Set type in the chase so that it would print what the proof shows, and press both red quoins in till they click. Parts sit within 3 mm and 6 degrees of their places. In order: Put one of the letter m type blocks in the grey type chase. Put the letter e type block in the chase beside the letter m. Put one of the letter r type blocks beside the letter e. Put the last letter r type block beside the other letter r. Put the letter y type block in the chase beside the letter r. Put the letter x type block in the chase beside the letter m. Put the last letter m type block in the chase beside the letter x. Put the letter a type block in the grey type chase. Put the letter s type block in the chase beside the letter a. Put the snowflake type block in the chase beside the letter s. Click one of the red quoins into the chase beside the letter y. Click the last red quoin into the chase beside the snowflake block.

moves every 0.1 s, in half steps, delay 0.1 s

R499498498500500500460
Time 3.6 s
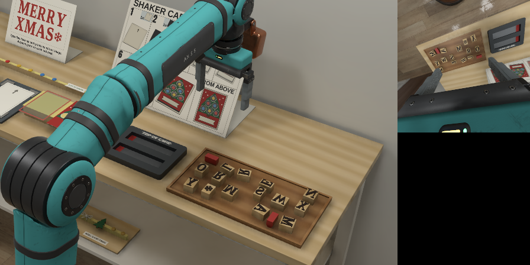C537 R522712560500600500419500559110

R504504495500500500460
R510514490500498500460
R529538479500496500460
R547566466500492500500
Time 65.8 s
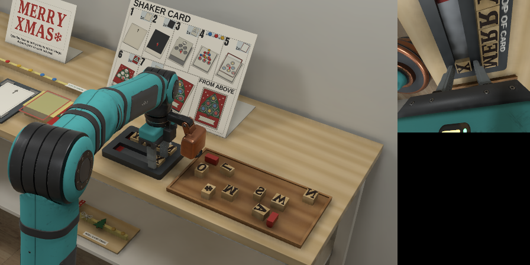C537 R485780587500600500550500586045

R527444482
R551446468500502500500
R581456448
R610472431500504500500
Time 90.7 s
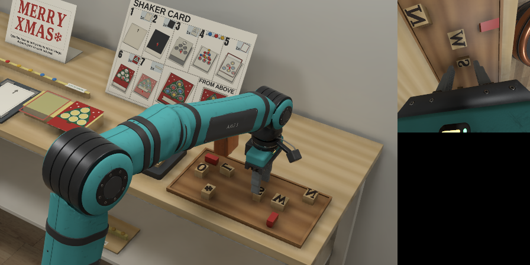C537 R549775559500600500449500414045

hold
R499506498500498500500
R499514498500496500500
R499522498
R499526498
R498524497
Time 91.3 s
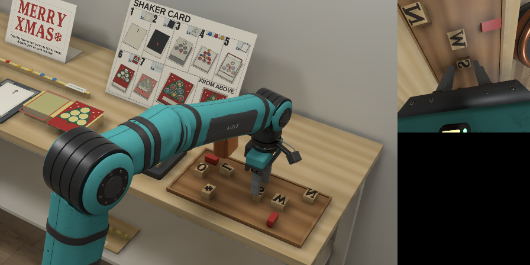C537 R549777559500600500450500413045

R498518497
R499510498
hold
hold
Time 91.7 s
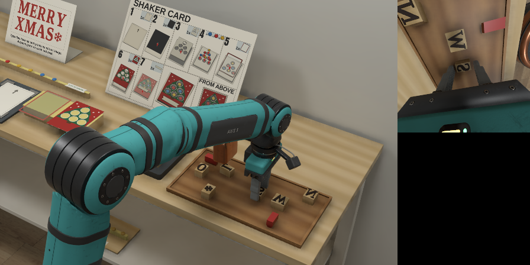C537 R549780559500600500451500413045

R497498499500500500479
hold
hold
hold
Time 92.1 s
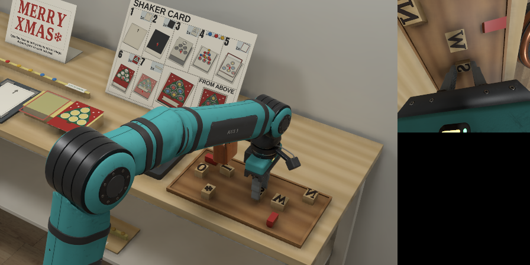C537 R549781559500600500451500413033

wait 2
R499484498
R499470498
R497450499
R490438503
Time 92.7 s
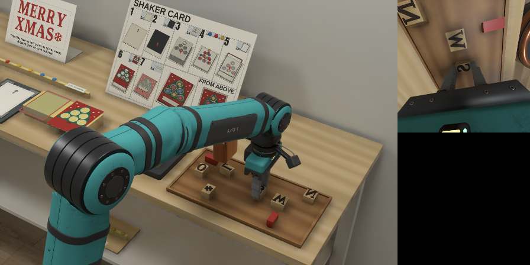C537 R549779559500600500451500413033

R470436512
R445444524502500499500
R409462542
R379478555503500498500
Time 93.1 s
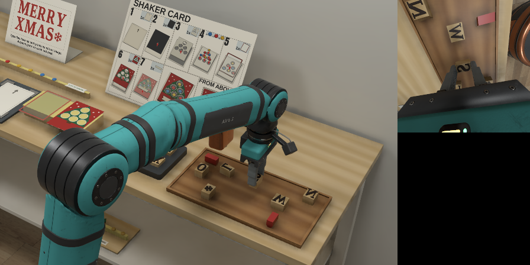C537 R545770561500600500451500413033

R356490566
R344494570504502500500
R337496574504502500500
R335498574506500499500
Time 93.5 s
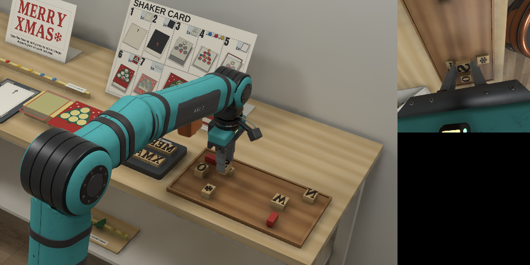C537 R521768572502600502450502413033

R335498575
R334498573506500499500
R335498575
R335500575504500500500
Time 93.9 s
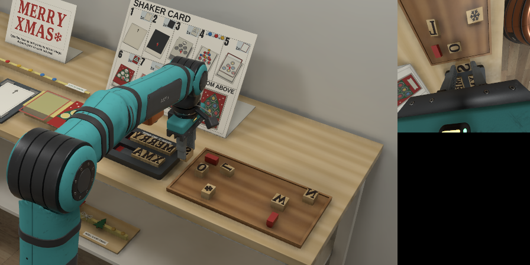C537 R497768583503600504450505414033

R339508573504500500500
R348518568504500500500
R372526558
R399530545
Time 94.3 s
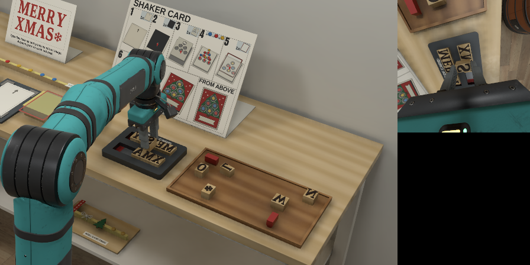C537 R476770593504600505450507414033

R434524529503500501500
R462518515
hold
hold
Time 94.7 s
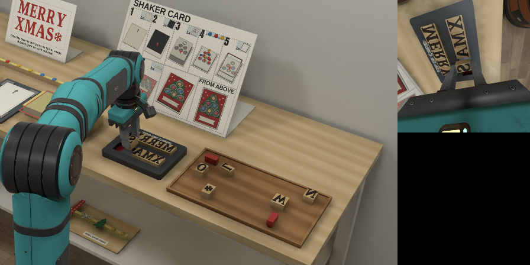C537 R465774598504600506450508414033

hold
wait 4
R502496496
hold
hold
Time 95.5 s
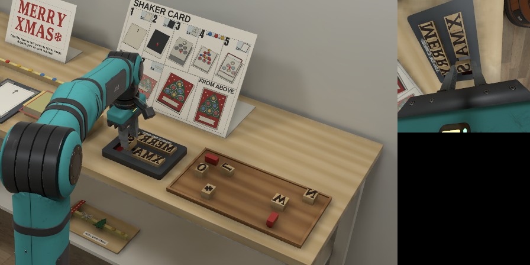C537 R465774598504600507450508414033

R502508496
R501520497
R501524497
R501520497
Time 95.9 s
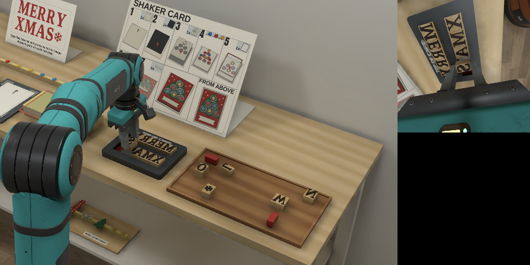C537 R465776598504600507450508414033

R500514496
R499508494
R501508495495500503500
R502508496491500508500
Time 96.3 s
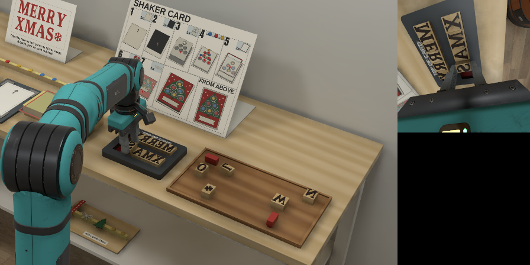C537 R465778598504600506450508414033

R503512498488500507500
R505514497490500506500
R505512497493500504500
R504508495
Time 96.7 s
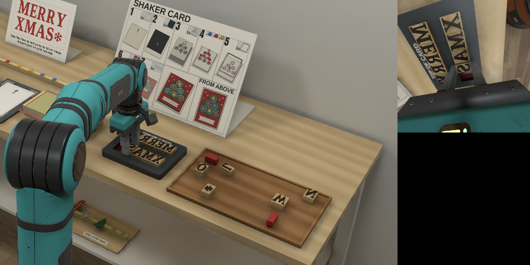C537 R466780598501600501450501414033

hold
hold
R502500496500500500514
R502500496500502500512
hold
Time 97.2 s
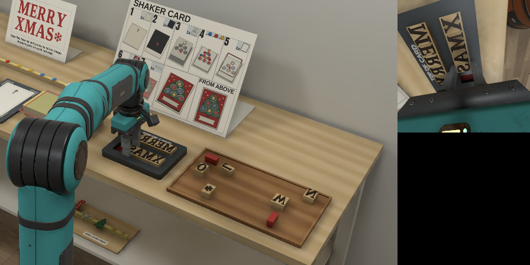C537 R466781597500600500450500414033

hold
R502500496500500500500
hold
R501496497
R499486498
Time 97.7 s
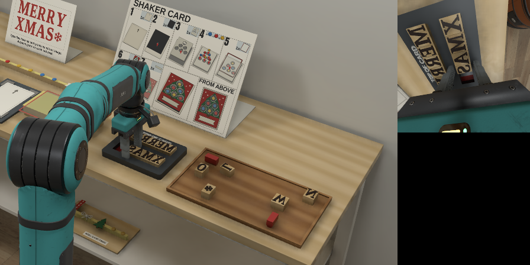C537 R466782597500600500449500414045

R501474497
R505456492
R513444487
R535442473
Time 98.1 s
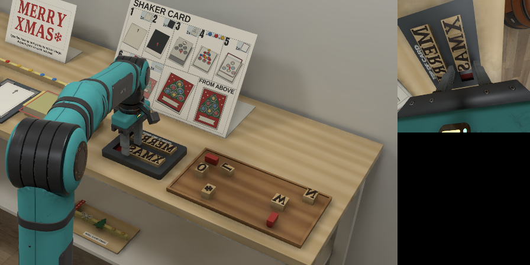C537 R467777597500600500449500414045

R558448457
R586464433
R606478417
R623490405
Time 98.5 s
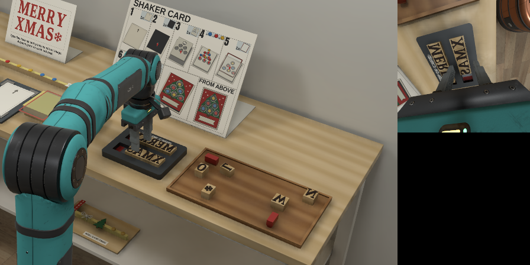C537 R477771589499600500449500414045

R630494401
R633498399
R633500399
R630506401
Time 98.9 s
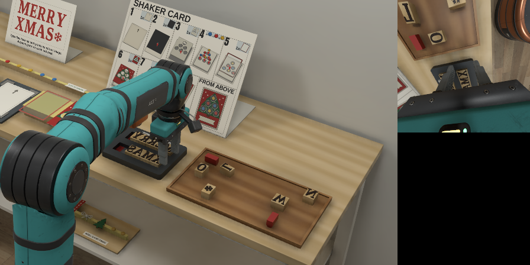C537 R497771575499600501449500414045

R623512405
R603518419
R583522435
R554518457
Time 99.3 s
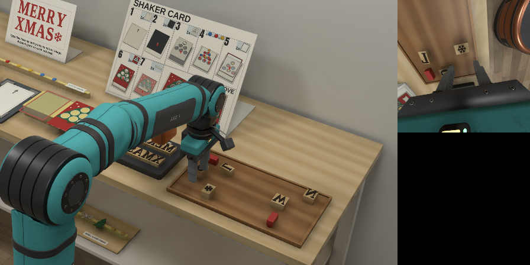C537 R514773562499600501449500414045

R530514476
hold
R504500495499500498500
hold
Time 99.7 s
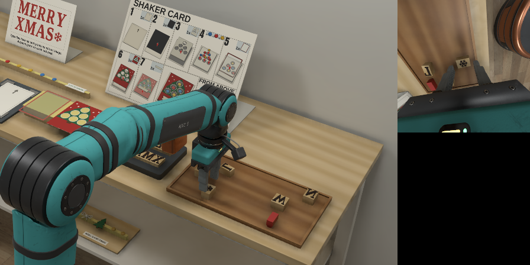C537 R517775559499600500449500414045

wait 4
R497498499
hold
hold
R499506498
R499516498
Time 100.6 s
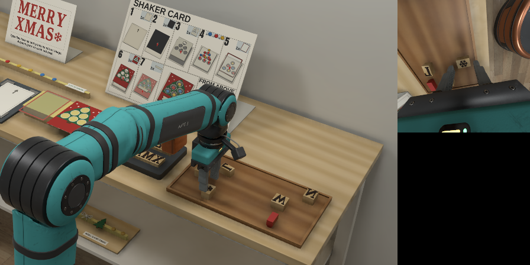C537 R517775559500600500449500414045

R499524498
R500528500
R500524500
R499518498
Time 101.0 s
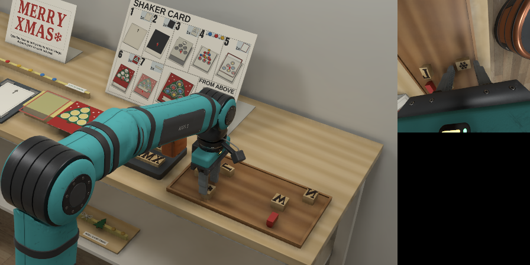C537 R517778559500600500449500414045

R499510498
hold
hold
R499498498500500500479
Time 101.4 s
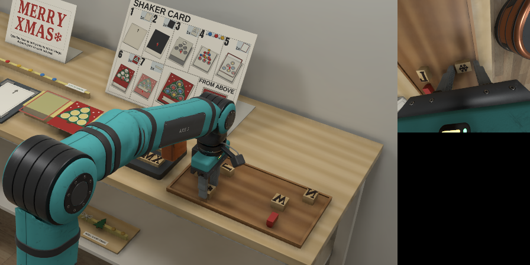C537 R517780559500600500449500414045

R499498498
hold
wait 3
R499486498
R499472498
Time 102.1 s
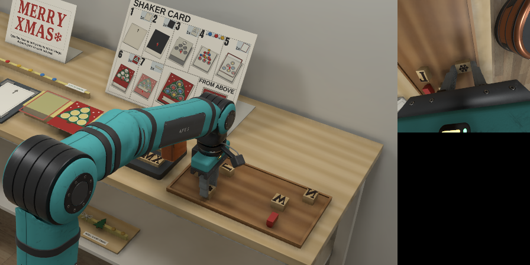C537 R517781559500600500449500414033

R496450500
R491436505
R472436519502500499500
R448444538
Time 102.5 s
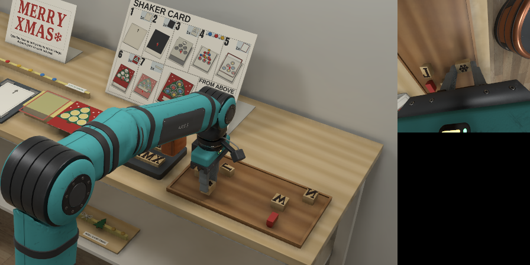C537 R517775559500600500449500414033

R413462561503500498500
R385478581503500498500
R364490596505500497500
R351496606506500499500
